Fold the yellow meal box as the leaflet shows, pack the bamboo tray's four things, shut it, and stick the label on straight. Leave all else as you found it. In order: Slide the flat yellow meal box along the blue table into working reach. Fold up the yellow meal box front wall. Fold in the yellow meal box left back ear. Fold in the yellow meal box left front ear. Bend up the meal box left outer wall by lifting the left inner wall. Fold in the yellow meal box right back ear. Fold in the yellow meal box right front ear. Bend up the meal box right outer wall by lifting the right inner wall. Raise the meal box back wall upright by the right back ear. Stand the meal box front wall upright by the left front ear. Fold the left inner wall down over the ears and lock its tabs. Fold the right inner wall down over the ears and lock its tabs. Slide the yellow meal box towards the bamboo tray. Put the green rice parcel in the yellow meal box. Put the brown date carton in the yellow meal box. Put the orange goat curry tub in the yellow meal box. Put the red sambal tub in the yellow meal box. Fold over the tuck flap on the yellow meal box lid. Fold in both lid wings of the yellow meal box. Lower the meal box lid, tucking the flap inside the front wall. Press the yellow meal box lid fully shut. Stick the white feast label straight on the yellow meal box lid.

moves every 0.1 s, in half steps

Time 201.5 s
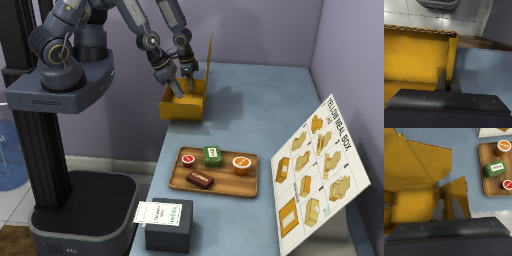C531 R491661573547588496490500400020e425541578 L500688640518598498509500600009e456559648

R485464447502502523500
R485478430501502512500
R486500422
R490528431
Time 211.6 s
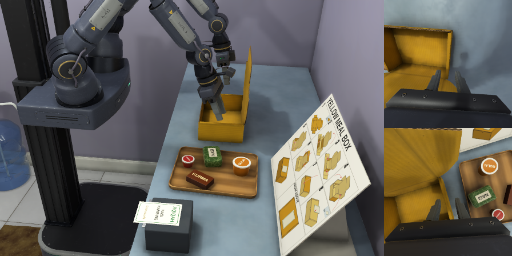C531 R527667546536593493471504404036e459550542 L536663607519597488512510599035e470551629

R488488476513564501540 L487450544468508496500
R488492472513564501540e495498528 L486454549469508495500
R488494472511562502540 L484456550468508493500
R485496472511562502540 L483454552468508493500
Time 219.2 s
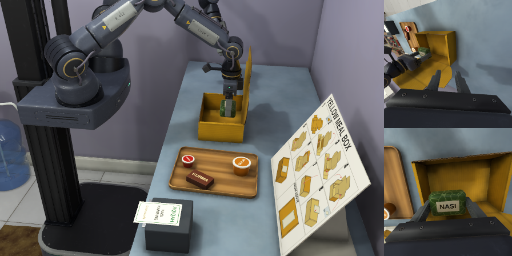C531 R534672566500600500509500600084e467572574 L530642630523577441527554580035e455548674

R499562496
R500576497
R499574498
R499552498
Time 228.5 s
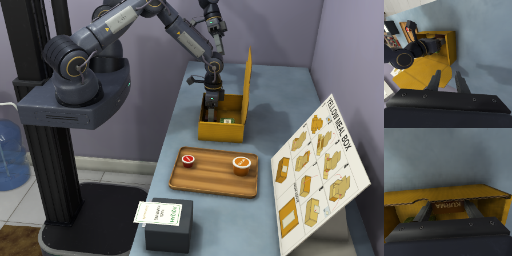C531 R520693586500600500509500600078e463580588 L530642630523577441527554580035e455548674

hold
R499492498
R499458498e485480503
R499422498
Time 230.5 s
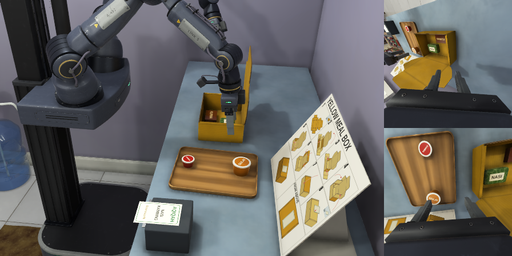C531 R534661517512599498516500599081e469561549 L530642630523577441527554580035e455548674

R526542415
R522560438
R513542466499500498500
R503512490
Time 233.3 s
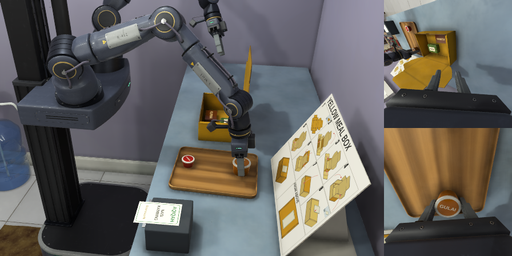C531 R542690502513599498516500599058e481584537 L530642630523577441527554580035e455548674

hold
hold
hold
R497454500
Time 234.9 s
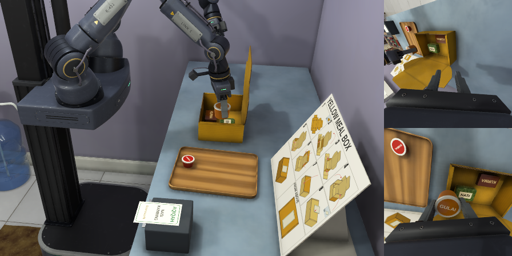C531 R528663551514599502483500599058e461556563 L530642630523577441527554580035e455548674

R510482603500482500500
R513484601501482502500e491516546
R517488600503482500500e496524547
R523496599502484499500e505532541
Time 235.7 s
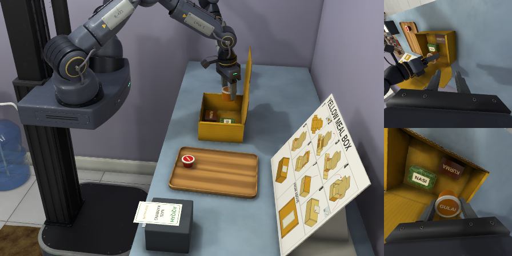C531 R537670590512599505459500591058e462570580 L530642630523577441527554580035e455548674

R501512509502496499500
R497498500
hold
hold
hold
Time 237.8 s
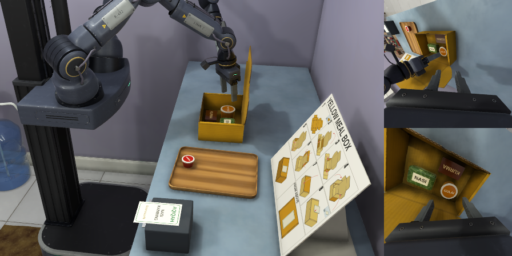C531 R536667587512599505459500591071e462567578 L530642630523577441527554580035e455548674

R457460412498502504500e478446466
R452476402499504506497e485454459
R453492399499504506500
R452502402498504504500
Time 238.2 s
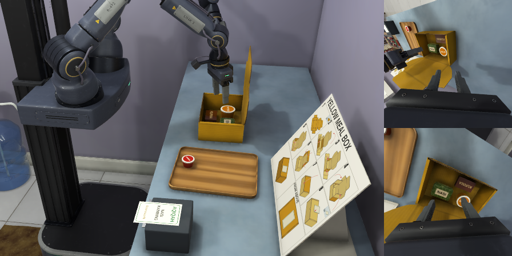C531 R526661567509599505461499592065e457556570 L530642630523577441527554580035e455548674

R452508402496504505500
R453512403
R452510402498502504500
R451504400499504506500e499484454
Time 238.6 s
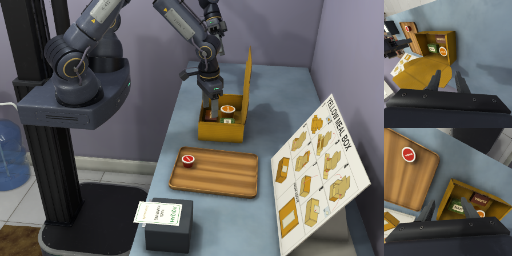C531 R516664545506600503463500593065e457551558 L530642630523577441527554580035e455548674

R452496402499504506500
R452490402496504505500
R453500403496504505500
R454518405498504504500
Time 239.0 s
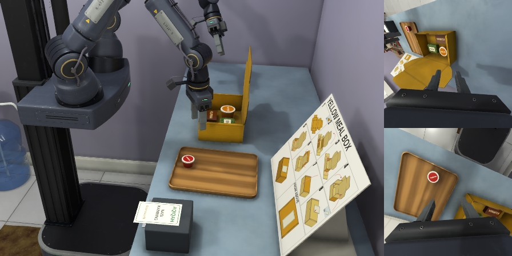C531 R505663524503600501466500594065e456547547 L530642630523577441527554580035e455548674

R462546419498504504500
R469564439498502504500
R481544467e530528484
R493512490e513512501
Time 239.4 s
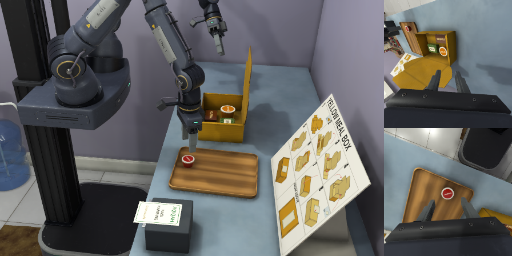C531 R499674510500600501467499595065e461552538 L530642629523577441527553580035e455548674

R497498500e502504503
Re503502500
hold
R500500500
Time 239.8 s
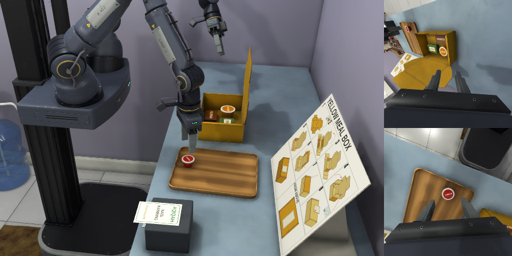C531 R499674510500600500467500595065e461552538 L530642630523577441527554580035e455548674

R500504500
R499528498
R496554498
R496564498
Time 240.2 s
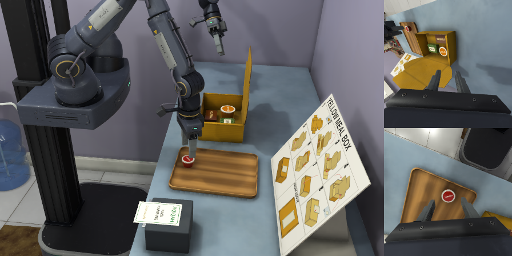C531 R499680510500600500467500595065e465556537 L530642630523577441527554580035e455548674

R497562500500502500497
R497550500
R497536500500500500500
R497518500500498500497
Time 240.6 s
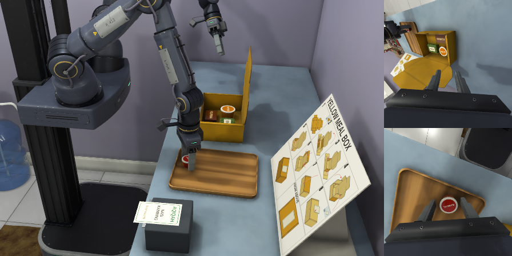C531 R498692510500600500468500595062e471563534 L530642629523577441527554580035e455548674

hold
R497500500500500500497
hold
R500498500500500500497
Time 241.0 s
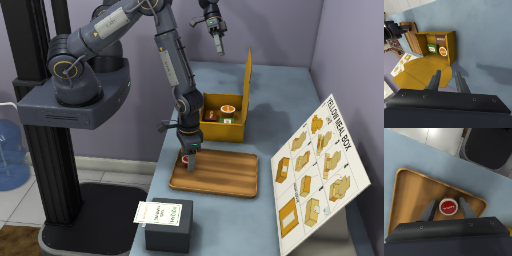C531 R498693510499600500468500595057e471564533 L530642630523577441527554580035e455548674

hold
R497498500500500500497
hold
R499500498500500500497
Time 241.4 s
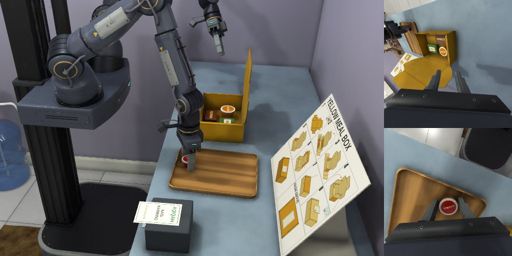C531 R498693510499600500468500595051e471564533 L530642630523577441527554580035e455548674

hold
R497498500500500500497
R497498500
R497498500499500498497
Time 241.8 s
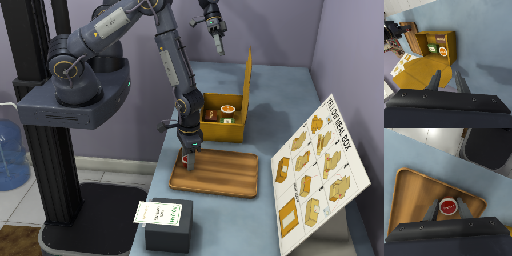C531 R498693510499600500468500595045e471564533 L530642630523577441527554580035e455548674

hold
R500500500502500499497
R500500500
hold
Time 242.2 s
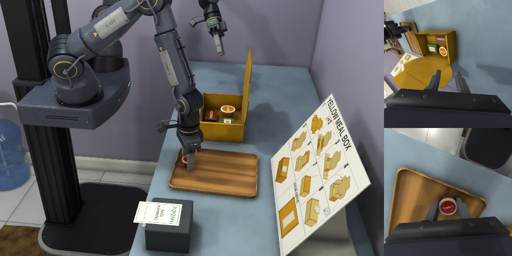C531 R498693510500600500468500595041e471564533 L530642630523577441527554580035e455548674

hold
hold
R497456500
R501414504500502500500
R509406526500508500500e455448551
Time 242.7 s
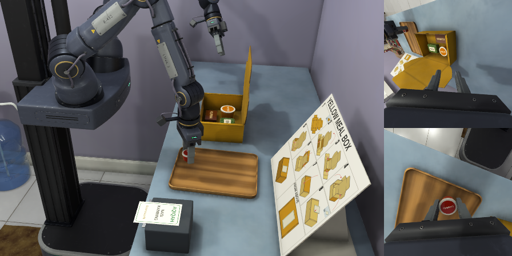C531 R499683510500600500468500595041e466557535 L530642629523577441527554580035e455548674

R518424549500512500500
R527440569500518500500
R532456580500522500500
R533470584498522501500
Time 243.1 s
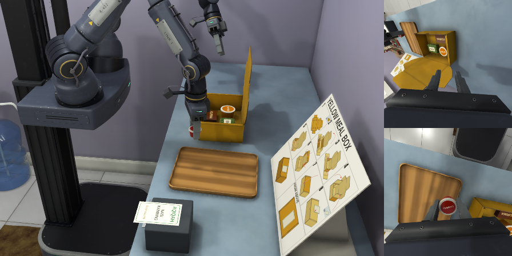C531 R505670524500600500481500598041e460552550 L530642630523577441527554580035e455548674

R534474589500522500500
R533480592500522500500e492516572
R530486591500522500500e495522570
R530494594502524499500e495526565
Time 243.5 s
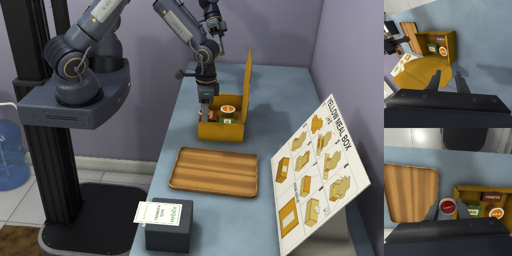C531 R512665545500600499498501600041e458554566 L530642630523577441527554580035e455548674

R525504590502522499500
R522530580500514500500
R518548563500506500500
R510536535
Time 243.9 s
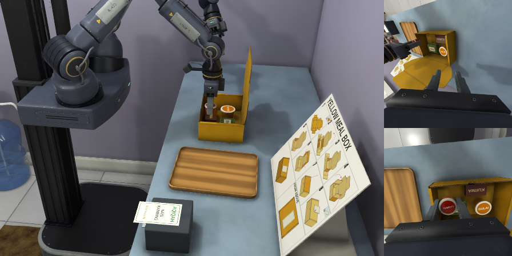C531 R518671562499600499509501600041e459563577 L530642630523577441527554580035e455548674

R501510509
R498500497502500499500
hold
hold
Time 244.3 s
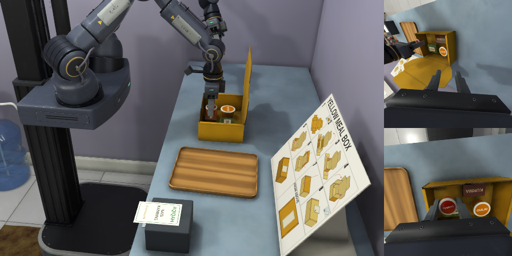C531 R518673564500600500509500600041e460564577 L530642630523577441527554580035e455548674

hold
hold
R498498497
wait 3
R499532498 L511486487495486521500
R498566497 L524474478490470541500
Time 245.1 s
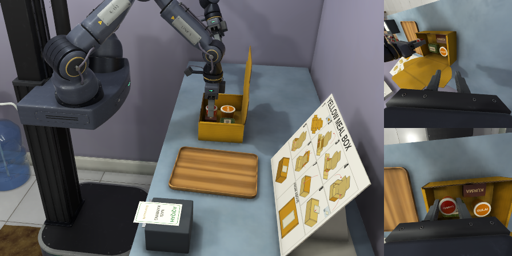C531 R518676564500600500509500600041e461565577 L531641629521577440520556580035e456548673

R498580497e533550506 L532470472488464548500
R499572498e529550506 L531470475488464548500
R497552500 L530468476489464547500
R497528500500500500514 L529466475489464547500
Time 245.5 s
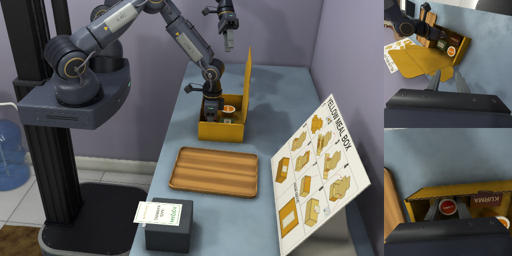C531 R518691563500600500509500600041e467575578 L538635624508578438476562575035e464551666

R497512500 L529464475489464550500
R499496498 L528464478489464550500
R499458498 L528464478489464547500
R499422498 L527462476489464547500
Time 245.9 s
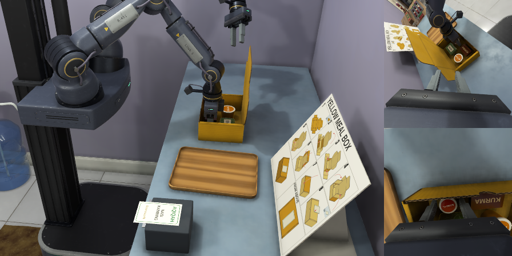C531 R518692563499600500509500600055e466573578 L544628620499574433441553560035e472556660

R497406500 L529462475488462548500
R499406496502498499497 L530466469488464548500
R511414480505478494500e476448470 L527476461489464547500
R522422462510458486500e485446444 L523484457489464547500
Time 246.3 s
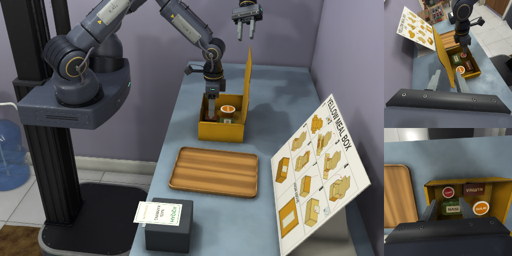C531 R520669562502600502502498600055e459561574 L552620612492566425409526533035e480563656

R528426456512450482500 L515496452489464547500
R529422455512448482500 L508506453490466544500
R526424457510448483497 L501506470492478527500
R528424456510448483500
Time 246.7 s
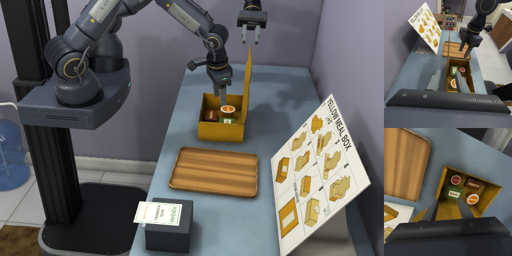C531 R526653552513598513463492593049e455549556 L554621604490558419401498510035e483567653

R532428452512448482497
R538434451513448484500
R547446449511448485497e520512432
R556460448512448482500e534530437
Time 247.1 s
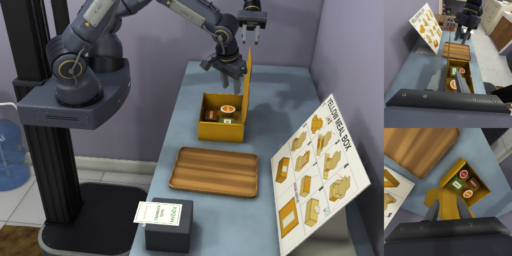C531 R535638541517595527429492570043e456547539 L554620604491557419400497509035e483567653

R562486453512448482500
R564504459510452483500
R541506475507470490500
R510502493
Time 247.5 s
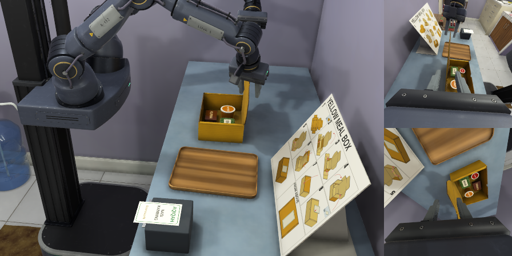C531 R547638533515590540410497543043e466558527 L554621603491557419400497509035e483567653

R497498502500500497497
hold
hold
hold
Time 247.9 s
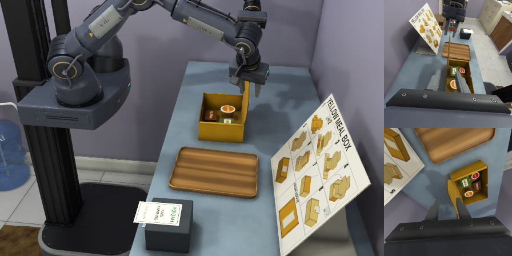C531 R547637533517590540410498543040e465558527 L554620604491557419400498510035e483567653

hold
R497498500
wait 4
R498498501
hold
R497498502
hold
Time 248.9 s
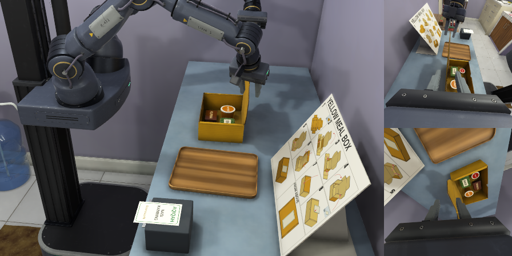C531 R547637533516590540410498543040e465558527 L554621604491557419400498510035e483567653

hold
L497506490
L497516475500500497500
L496524463
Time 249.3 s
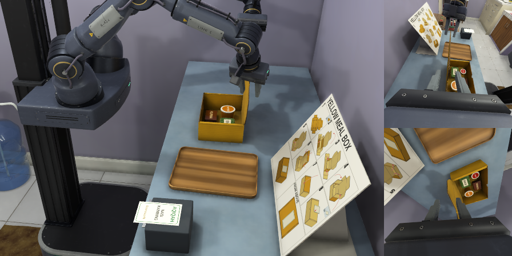C531 R547637533516590540410498543040e465558527 L554623600491557419400499510035e483567652

L493528459500500500497
L493524463
L494518470500500497500
L491510484498500484500
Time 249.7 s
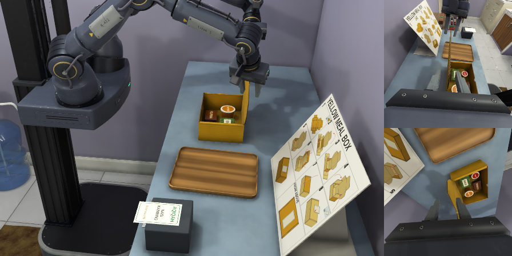C531 R547637533516590540410498543040e465558527 L553628593492558419400501510033e484568649

L488502496496500471500
L487498502496500463497
R498498501 L487500502499500464500
L487502502497500465497
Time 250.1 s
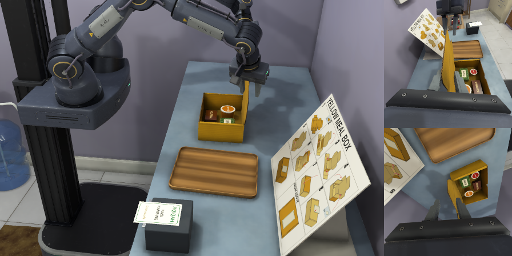C531 R547637533516590540410498543040e465558527 L551629593508555417404527510026e478560654

L488502501496500463500
L488502501497500465497e481484521
L487502499497500465500e483490522
L488504501496500463497e486496529
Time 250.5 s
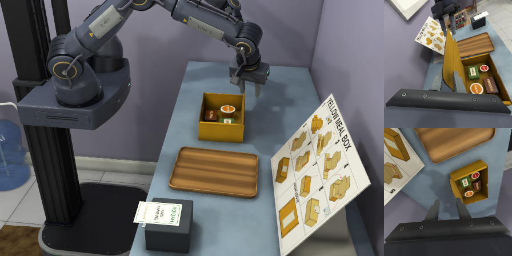C531 R547637533516590540410498543040e466558527 L549629593520550416413549508023e473557659

L488506501496500463500
L490506503499500464497
L490510503499500464500
L492510503496500463497
